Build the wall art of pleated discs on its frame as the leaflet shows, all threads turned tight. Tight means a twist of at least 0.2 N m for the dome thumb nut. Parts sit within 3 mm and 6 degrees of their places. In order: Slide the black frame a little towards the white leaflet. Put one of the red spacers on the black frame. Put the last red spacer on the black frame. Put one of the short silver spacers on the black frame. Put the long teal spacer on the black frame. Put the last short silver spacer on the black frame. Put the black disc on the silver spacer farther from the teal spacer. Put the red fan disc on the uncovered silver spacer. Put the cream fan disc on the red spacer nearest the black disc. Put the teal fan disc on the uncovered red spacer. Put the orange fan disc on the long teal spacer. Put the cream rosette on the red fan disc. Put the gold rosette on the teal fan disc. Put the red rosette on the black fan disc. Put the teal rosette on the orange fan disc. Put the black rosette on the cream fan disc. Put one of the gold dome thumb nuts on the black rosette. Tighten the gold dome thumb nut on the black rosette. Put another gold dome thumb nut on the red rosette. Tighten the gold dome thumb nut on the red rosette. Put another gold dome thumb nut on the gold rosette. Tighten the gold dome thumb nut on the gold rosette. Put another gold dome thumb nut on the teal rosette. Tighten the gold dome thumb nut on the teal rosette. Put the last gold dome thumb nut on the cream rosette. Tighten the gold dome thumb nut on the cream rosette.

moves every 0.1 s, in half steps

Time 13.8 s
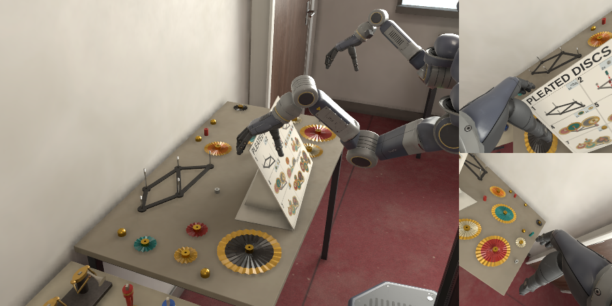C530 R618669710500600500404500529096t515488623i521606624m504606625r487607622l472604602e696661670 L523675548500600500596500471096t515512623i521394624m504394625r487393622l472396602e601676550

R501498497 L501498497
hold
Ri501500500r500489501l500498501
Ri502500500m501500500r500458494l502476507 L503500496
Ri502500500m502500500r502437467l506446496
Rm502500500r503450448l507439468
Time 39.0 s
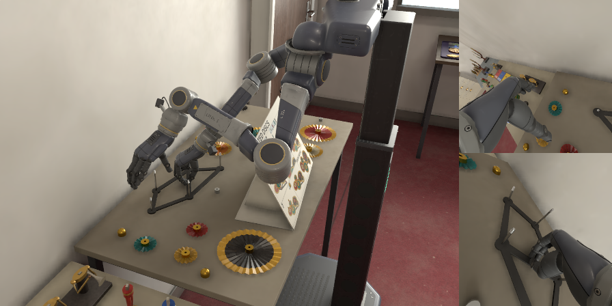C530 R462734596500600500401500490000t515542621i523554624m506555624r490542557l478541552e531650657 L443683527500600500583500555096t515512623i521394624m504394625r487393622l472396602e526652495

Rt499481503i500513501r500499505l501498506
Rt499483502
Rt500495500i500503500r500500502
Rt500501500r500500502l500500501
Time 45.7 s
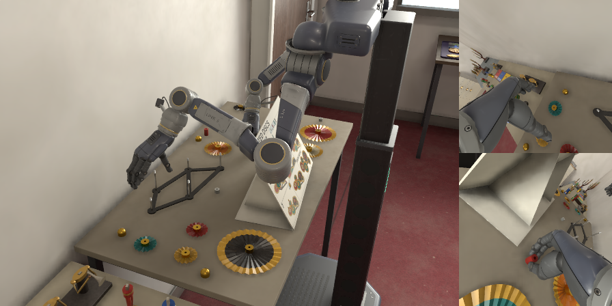C530 R524731651500600500484500401009t515534624i524559625m506557625r491540560l479540555e581643715 L443682528500600500583500555096t515512623i521394624m504394625r487393622l472396602e526652495

hold
R503490501t502510497r500501498l500501498
R502474499
R493458493498498501500
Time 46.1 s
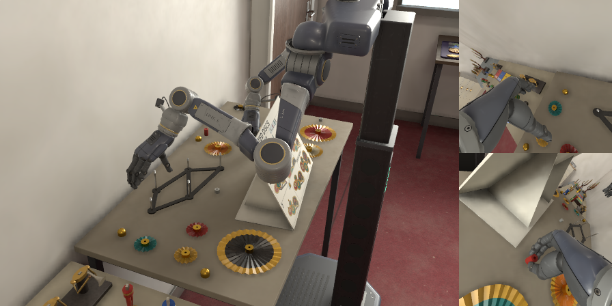C530 R524728651500600500484500401009t515534624i524559625m506557625r491540558l479540552e581642716 L443682528500600500583500555096t515512623i521394624m504394625r487393622l472396602e526652495

R481446482r499501499l500501499e474474505
R465442468500496500500e451472498
R450444456500494500500e433476489
R443450449500492500500r500501499l500501499e425482480
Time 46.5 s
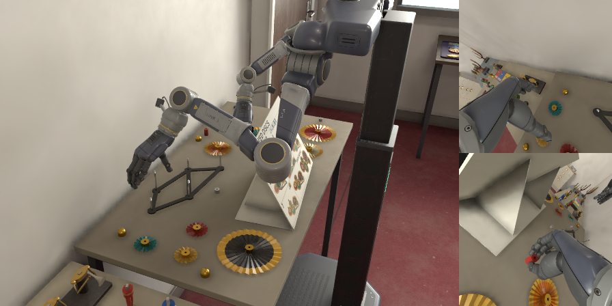C530 R517716645500600500488500401009t515534624i524559625m506557625r490541557l478541552e572636716 L443682528500600500583500555096t515512623i521394624m504394625r487393622l472396602e526652495

R441456446500492500500e424490471
R438462442500492500500e425490466
R437466441498492501500e421492456
R438476445498494501500e428496452
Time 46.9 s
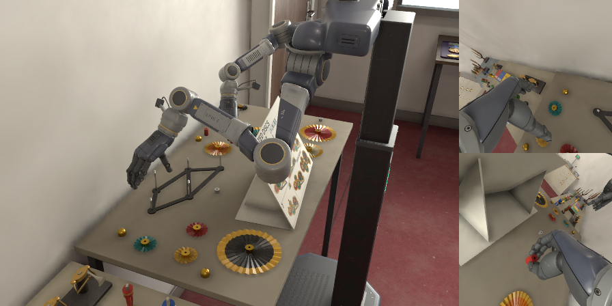C530 R501707630500600500495500400009t515534624i524559625m506557625r490542556l478542551e555633708 L443683528500600500583500555096t515512623i521394624m504394625r487393622l472396602e526652495

R442486447500494500500e438502450
R455498457500494500500e450506454
R472514473
R485516488499498503500
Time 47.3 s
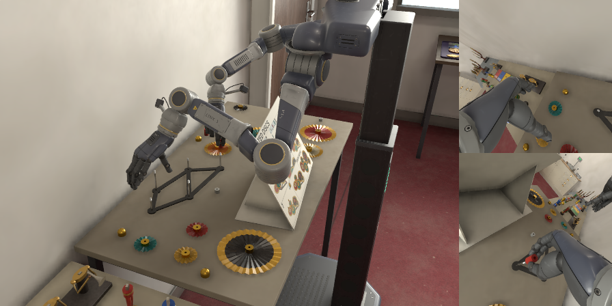C530 R492708623501600500498500400009t515534624i524559625m506557625r490542556l478542551e544635698 L443683527500600500583500555096t515512623i521394624m504394625r487393622l472396602e526652495

R496508498
hold
hold
hold
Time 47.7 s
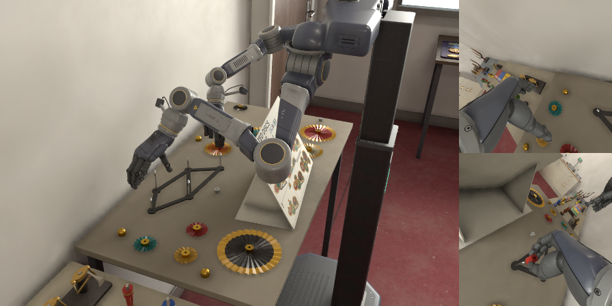C530 R491709622500600500498500400009t515534624i524559625m506557625r490542556l478542551e543636697 L443682528500600500583500555096t515512623i521394624m504394625r487393622l472396602e526652495

R503502501
R506506501
R506508501
R504510502
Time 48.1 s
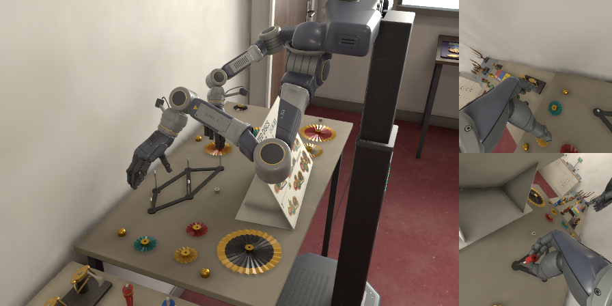C530 R491710622500600500498500400009t515534624i524559625m506557625r490542556l478542551e544636697 L443683527500600500583500555096t515512623i521394624m504394625r487393622l472396602e526652495

R503510501502500499500
R503510501
R503508501
R503506501
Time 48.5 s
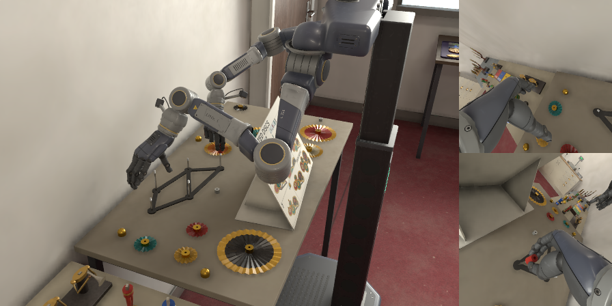C530 R491713622501600500498500400009t515534624i524559625m506557625r490542556l478542551e543638696 L443683527500600500583500555096t515512623i521394624m504394625r487393622l472396602e526652495

R503506501
R503508501
R503510501
R503510501
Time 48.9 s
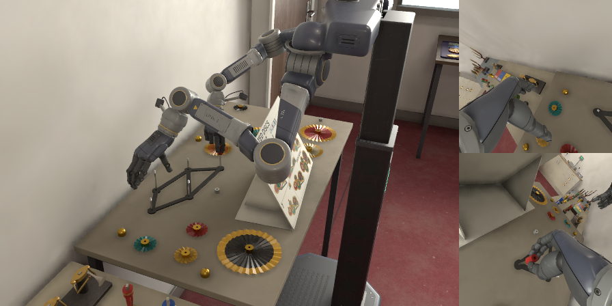C530 R491715622501600500498500400009t515534624i524559625m506557625r490542556l478542551e544639696 L443683528500600500583500555096t515512623i521394624m504394625r487393622l472396602e526652495

R503510501
R503510501
R503510501
R503510501
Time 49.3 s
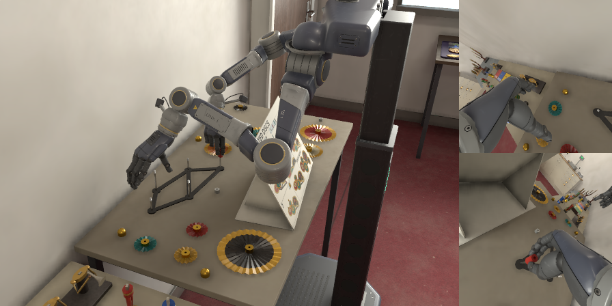C530 R491717622500600500498500400009t515534624i524559625m506557625r490542556l478542551e544640695 L443683527500600500583500555096t515512623i521394624m504394625r487393622l472396602e526652495

R503510501
R503508501e498500497
R503508501e498500497
R503510501e499504496
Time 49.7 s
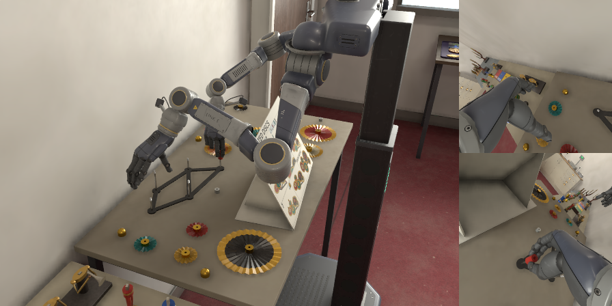C530 R491719622500600500498500400009t515534624i524559625m506557625r490542556l478542551e544641694 L443682528500600500583500555096t515512623i521394624m504394625r487393622l472396602e526652495

R503510501
R503510501
R503510501
R503510501
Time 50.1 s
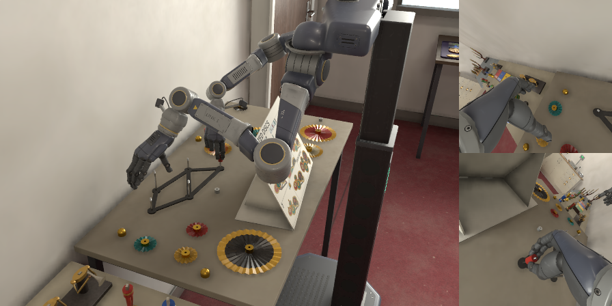C530 R491722622500600500498500400009t515534624i524559625m506557625r490542556l478542551e544643693 L443683527500600500583500555096t515512623i521394624m504394625r487393622l472396602e526652495

R503510501
R503510501
R503508501
R503508501
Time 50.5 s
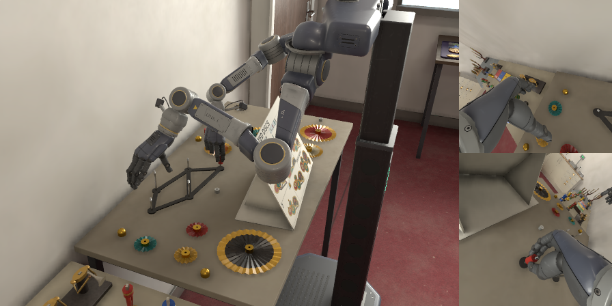C530 R491724622500600500498500400009t515534624i524559625m506557625r490542556l478542551e544644693 L443683528500600500583500555096t515512623i521394624m504394625r487393622l472396602e526652495

R503510501
R503510501
R503510501
R503510501
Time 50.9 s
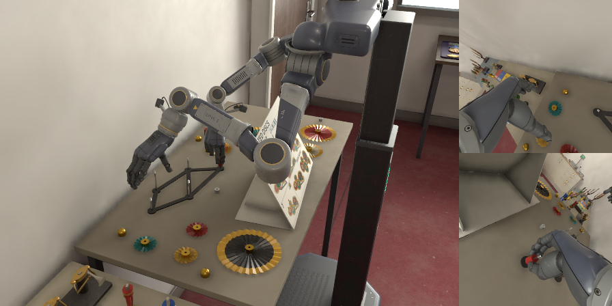C530 R491727622500600500498500400009t515534624i524559625m506557625r490542556l478542551e544646692 L443683528500600500583500555096t515512623i521394624m504394625r487393622l472396602e526652495

R503510501
R503510501
R503508501
R503506501
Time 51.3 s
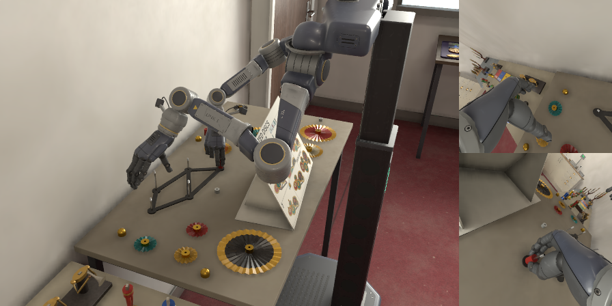C530 R491729622500600500498500400009t515534624i524559625m506557625r490542556l478542551e544647691 L443683527500600500583500555096t515512623i521394624m504394625r487393622l472396602e526652495

R503504501
hold
hold
Rt501507498i499495498m500497498r500501500
Rt500502500i500498500m500499500
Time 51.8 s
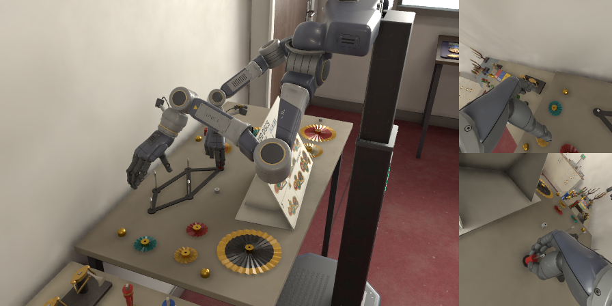C530 R491730622500600500498500400009t515533624i524559625m507557625r490542556l478542551e544648690 L443683528500600500583500555096t515512623i521394624m504394625r487393622l472396602e526652495

Rt500499500i500501500m500501500r500499500
R504498502t500498500i500503500m500502500r500499500
Rt500497500i500504500m500504500
Rt500496500i500505500m500504500
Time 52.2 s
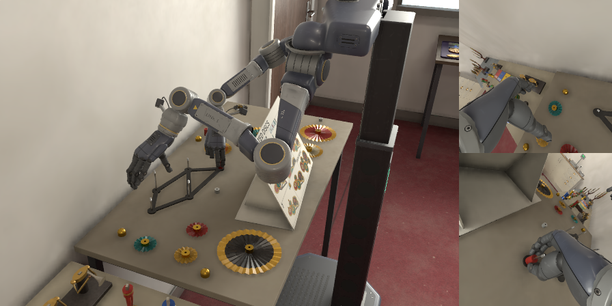C530 R491730622500600500498500400016t515530624i524562625m507560625r490542556l478542551e545648691 L443683527500600500583500555096t515512623i521394624m504394625r487393622l472396602e526652495

Rt500495500i500506500m500510500r500499502l500498503
Rm500508500r500499506l501497505
Rm500505500l500499503
Rl501499505
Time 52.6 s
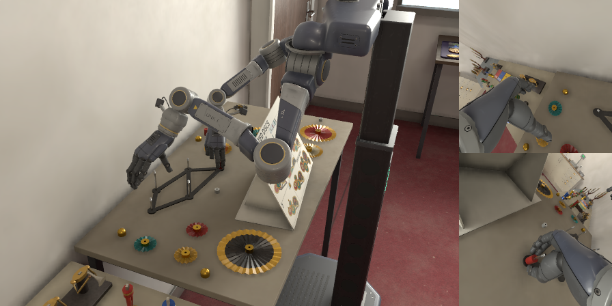C530 R491730622500600500498500400027t515526624i524567625m507568625r490540561l478540555e545648691 L443683527500600500583500555096t515512623i521394624m504394625r487393622l472396602e526652495

Ri499501500r500500502
Rr500500502l501499504
R501494502r500500502l500500502
R501480502498500501500r500500502e495486508
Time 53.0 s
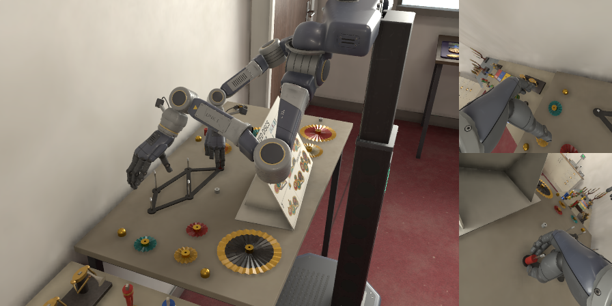C530 R491729622500600500498500400027t515526624i523568625m507568625r490540564l479539559e545647691 L443683527500600500583500555096t515512623i521394624m504394625r487393622l472396602e526652495

R503462501r500500502
R503438501
R502422503500502500500
R499434520500514500500e509460532
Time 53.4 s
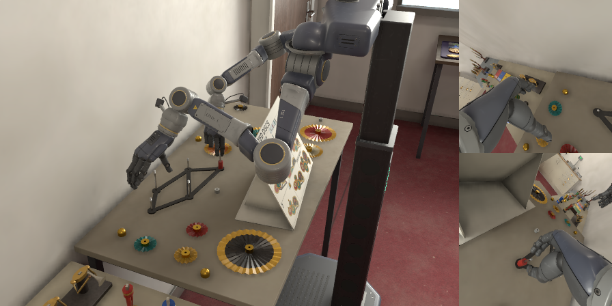C530 R491717623500600500498500400027t515526624i523568625m507568625r490540566l479539560e544641696 L443683528500600500583500555096t515512623i521394624m504394625r487393622l472396602e526652495

R495456539500528500500e521466539
R492476550500536500500e531478540
R492488553500536500500e532486534
R491492552500536500500e529486529
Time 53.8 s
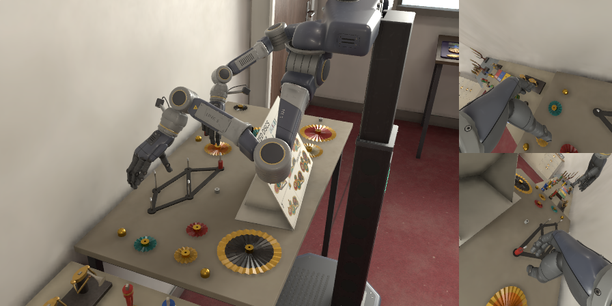C530 R489711634500600500470500405027t515526624i523568625m507568625r490540566l479539560e550635704 L443682528500600500583500555096t515512623i521394624m504394625r487393622l472396602e526652495

R491494552500538500500e528484527
R491496552500538500500e526482526
R491498552500538500500e524482522
R491498552500538500500e522482519
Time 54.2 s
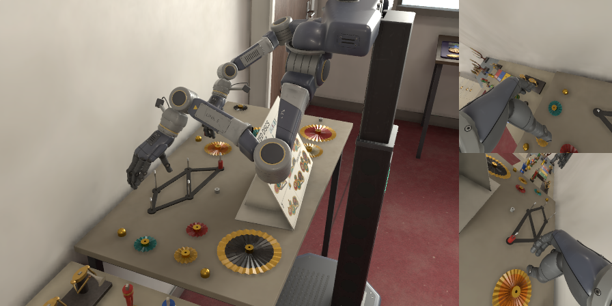C530 R486710645500600500444500417027t515526624i523568625m507568625r490540566l479539560e556631710 L443682528500600500583500555096t515512623i521394624m504394625r487393622l472396602e526652495

R492498550500536500500e518480517
R492500550500536500500e514478515
R491500552500538500500e510474512
R491500552500538500500e507468510
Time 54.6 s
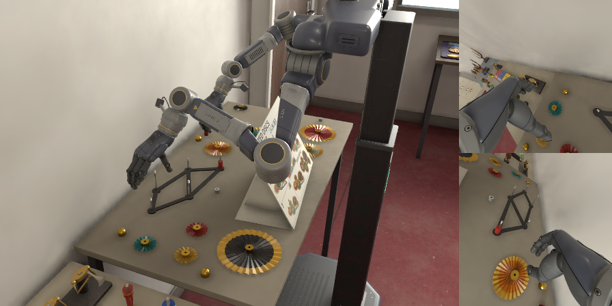C530 R484710656500600500423500437027t515526624i523568625m507568625r490540566l479539560e560625714 L443682528500600500583500555096t515512623i521394624m504394625r487393622l472396602e526652495

R491500552500538500500e503466508
R491502552500538500500e502466506
R492502550500538500500
R491502552500538500500
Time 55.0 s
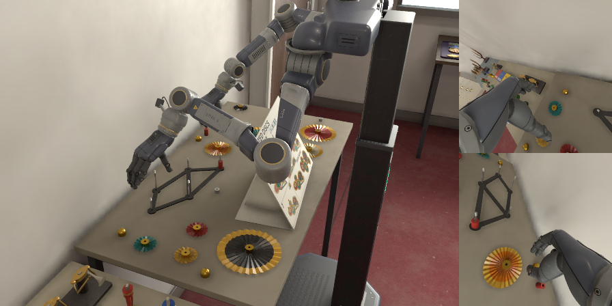C530 R481711668500600500408500461027t515526624i523568625m507568625r490540566l479539560e561618715 L443682528500600500583500555096t515512623i521394624m504394625r487393622l472396602e526652495

R491502552500538500500
R491504552500538500500
R491506552500538500500
R491506552501538502500
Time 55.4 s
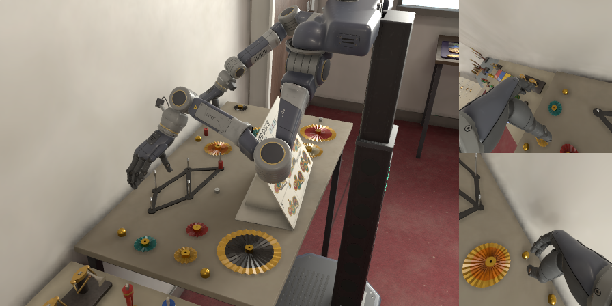C530 R479712679500600500401500489027t515526624i523568625m507568625r490540566l479539560e564622716 L443682528500600500583500555096t515512623i521394624m504394625r487393622l472396602e526652495

R491508549501538502500
R493510548500536500500
R493510540500530500500
R496512531500522500500e499516496
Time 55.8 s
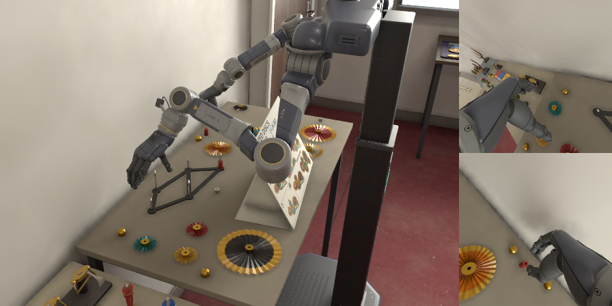C530 R477714689500600499401500514027t515526624i523568625m507568625r490540566l479539560e568630716 L443682528500600500583500555096t515512623i521394624m504394625r487393622l472396602e526652495

R498514523500516500500e497512495
R499510510
hold
R502498499501500502500
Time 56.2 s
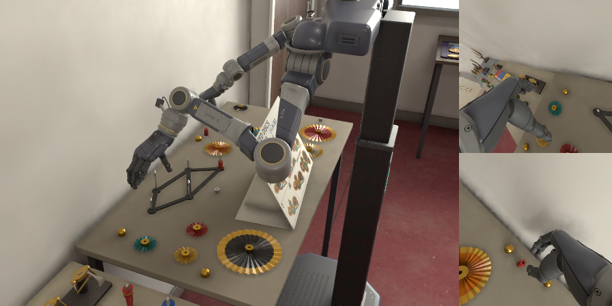C530 R476716691500600499402500519027t515526624i523568625m507568625r490540566l479539560e568631716 L443682528500600500583500555096t515512623i521394624m504394625r487393622l472396602e526652495

hold
hold
R502512499
R502526499
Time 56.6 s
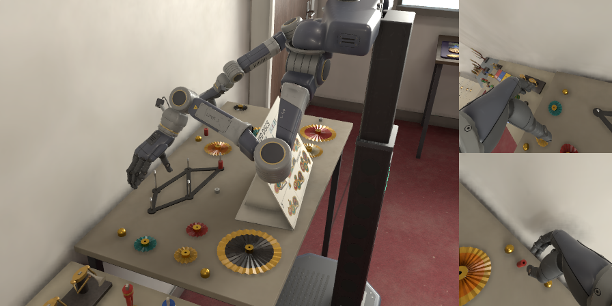C530 R476717691500600500402500519027t515526624i523568625m507568625r490540566l479539560e568632715 L443682528500600500583500555096t515512623i521394624m504394625r487393622l472396602e526652495

R502542499
R502552499502500499500
R502546499e487526484
R503532501e491516489
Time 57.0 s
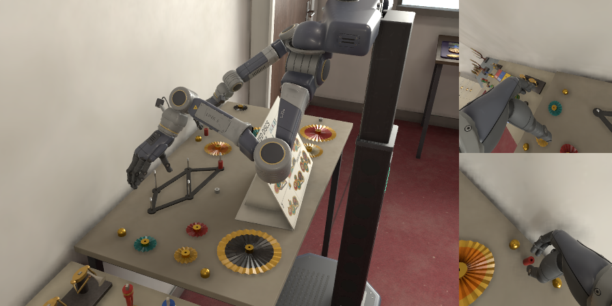C530 R476727691501600500402500519027t515526624i523568625m507568625r490540566l479539560e566639712 L443683528500600500583500555096t515512623i521394624m504394625r487393622l472396602e526652495

R502520499
R502514499
R503506501
R503502501
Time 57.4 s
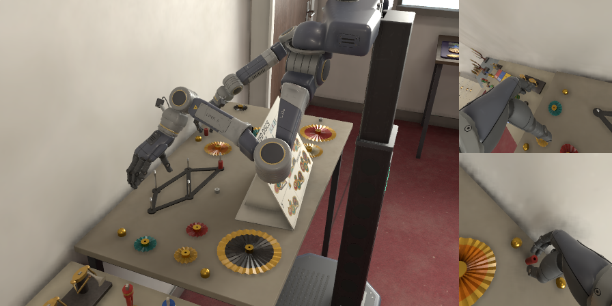C530 R476731691500600500402500519027t515526624i523568625m507568625r490540566l479539560e566641711 L443682528500600500583500555096t515512623i521394624m504394625r487393622l472396602e526652495

hold
hold
Rt500504500i500496500m500496500
Rm500495500
Rt500504500i500495500m500495500
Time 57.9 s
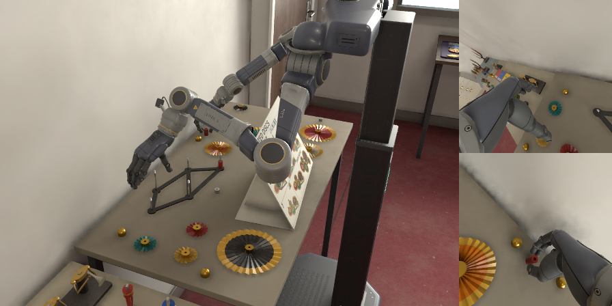C530 R476731691500600500402500519022t515529624i523565625m507565625r490540566l479539560e566641711 L443682528500600500583500555096t515512623i521394624m504394625r487393622l472396602e526652495

Rt500504500i500495500m500495500
Ri500495500m500495500
Rt500503500i500495500m500495500
Rt500504500i500495500m500495500
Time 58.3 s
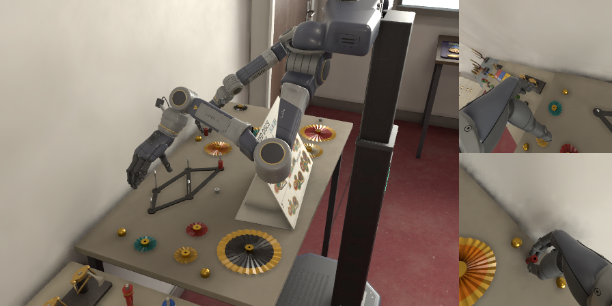C530 R476731691500600500402500519014t515532624i523560625m507560626r490540566l479539560e566641711 L443682528500600500583500555096t515512623i521394624m504394625r487393622l472396602e526652495

R503498501t500499500i500495500m500500499
Rt500504499i500499499m500498499
Rt501509497i499498498m499496498r500500498l500500498
Rr500500497l501500497
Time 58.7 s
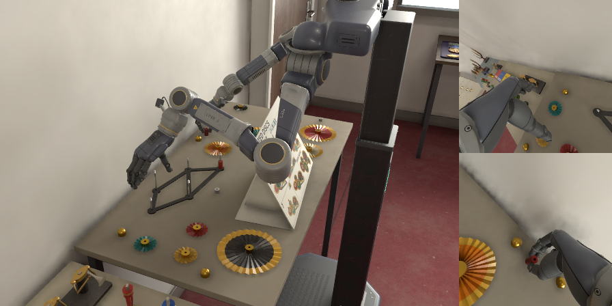C530 R476731691500600500402500519011t515532624i524558625m506558625r490540565l479539559e566641711 L443682528500600500583500555096t515512623i521394624m504394625r487393622l472396602e526652495

Ri499497499
Ri499495499r500500497l501501497
Rr500500497
Rl500500498
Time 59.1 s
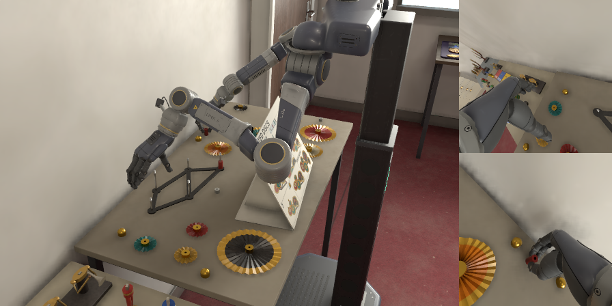C530 R476731691500600500402500519010t515533624i523558625m506558625r490540561l479540555e566641711 L443682528500600500583500555096t515512623i521394624m504394625r487393622l472396602e526652495

R502496499t501508498r500500497l500500498
R502482499
R502464499498500501500r500501497l500501498
R503444491498498501500
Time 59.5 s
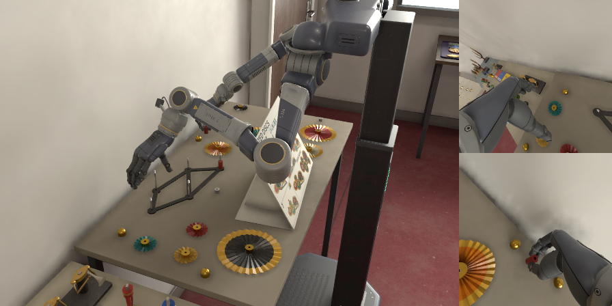C530 R476727691500600500402500519010t515533624i523558625m506558625r491541558l479540553e567639712 L443683528500600500583500555096t515512623i521394624m504394625r487393622l472396602e526652495

R502432475500496500500e498458516
R504430455500492500500t500507498r499501499l500501499e488456510
R505434435500490500500
R503442421500488500500
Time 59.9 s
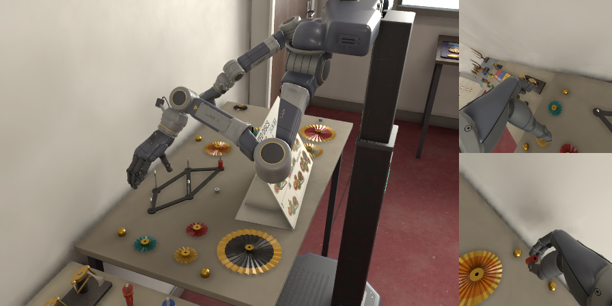C530 R476712681500600500401500514010t515533624i523558625m506558625r490542557l478542552e566631715 L443682528500600500583500555096t515512623i521394624m504394625r487393622l472396602e526652495

R503452414500486500500r500501499l500500499
R506462410500484500500t501508498e464486485
R505468409500484500500i499495498m500496498r500501499e460484483
R505476406499484498500e456492476
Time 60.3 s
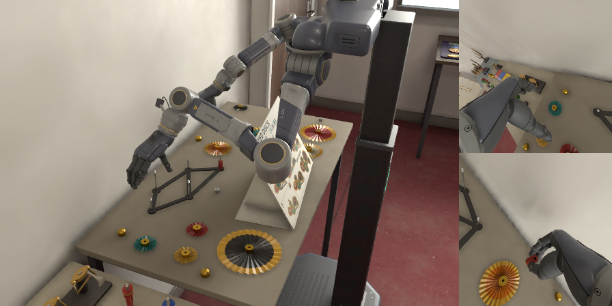C530 R477703662500600500400500503010t515533624i523558625m506558625r490543556l478542551e559628712 L443682528500600500583500555096t515512623i521394624m504394625r487393622l472396602e526652495

R505480406499484498500e455500472
R504486411500484500500t501509498e459506470
R503492421500486500500e461504470
R505500439498490501500i499495498e468504473
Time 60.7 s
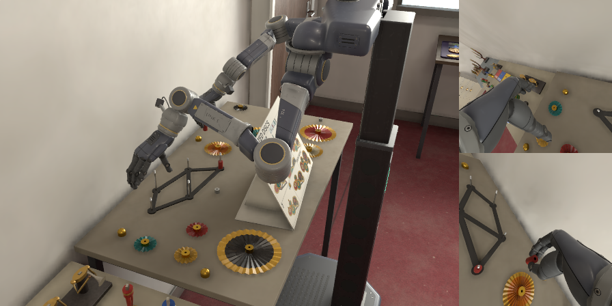C530 R477700642501600500400500491010t514533624i523558625m506557625r490543556l478542551e550628706 L443682527500600500583500555096t515512623i521394624m504394625r487393622l472396602e526652495

R505504461498494501500e481508482
R504504481500496500500t502510497
hold
hold
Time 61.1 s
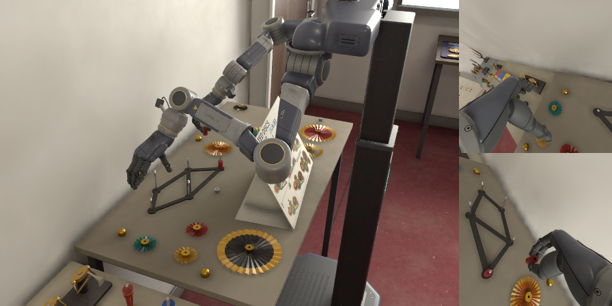C530 R477701636500600500401500488009t515533624i523558625m506557625r490543556l478542551e547629703 L443683528500600500583500555096t515512623i521394624m504394625r487393622l472396602e526652495

Rt501510497i499494498
hold
hold
B499503500
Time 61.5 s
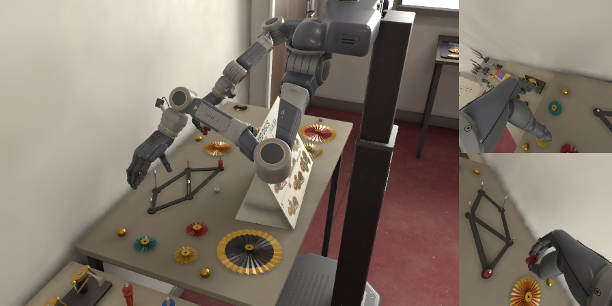C530 R477701636500600500401500488009t515534624i524558625m506558625r490543556l478542551e547629703 L443683528500600500583500555096t515512623i521394624m504394625r487393622l472396602e526652495

B498511500
B496522500
B493533500
B491542500
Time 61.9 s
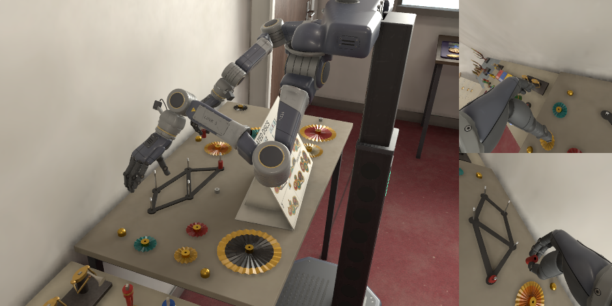C530 R476701629500600499401500488009t514534624i524558625m506558625r490543556l478542551e545629695 L441682520500600499583500555096t515512623i521394624m504394625r487393622l472396602e524652487

B490549500
B489554499
B488556499
B489556500
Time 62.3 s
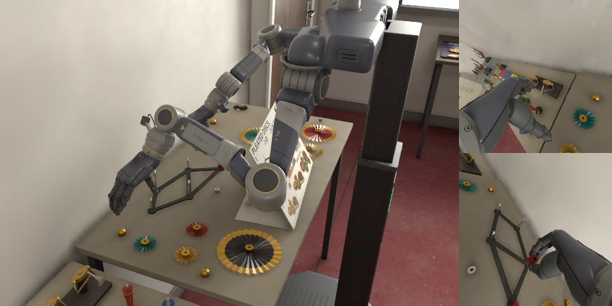C530 R471701608500600500401500488009t514534624i524558625m506558625r490543556l478542551e540629671 L437683499500600500583500555096t515512623i521394624m504394625r487393622l472396602e519652463

B490553500
B490547500
B491540500
B494531500
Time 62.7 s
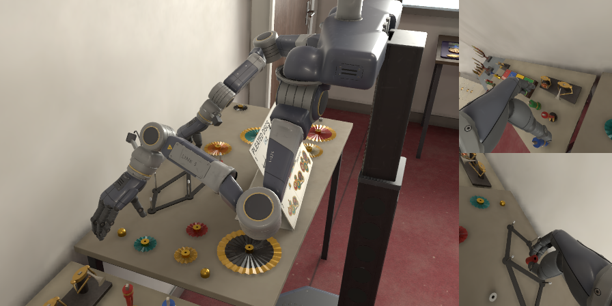C530 R466701585500600500401501488009t514534624i524558625m506558625r490543556l478542551e536629650 L431683476500600500583500555096t515512623i521394624m504394625r487393622l472396602e514652442

B496521499
B498509500
hold
hold
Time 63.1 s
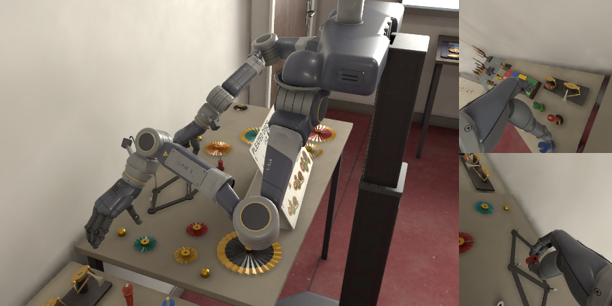C530 R465701577500600500401500488009t514534624i524558625m506558625r490543556l478542551e535629645 L430683469500600500583500555096t515512623i521394624m504394625r487393622l472396602e513652437

hold
hold
hold
hold
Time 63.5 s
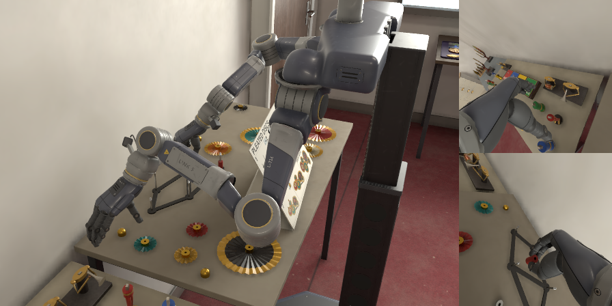C530 R465701578500600500401500488009t514534624i524558625m506558625r490543556l478542551e534629645 L430683469500600500583500555096t515512623i521394624m504394625r487393622l472396602e513652437

hold
hold
R504516499
R506532494
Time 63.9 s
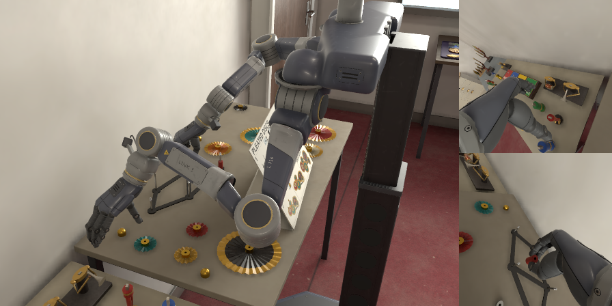C530 R465703578500600500401500488009t514534624i524558625m506558625r490543556l478542551e534630644 L430682469500600500583500555096t515512623i521394624m504394625r487393622l472396602e513652437

R503538493
R502534496
R503520501
hold
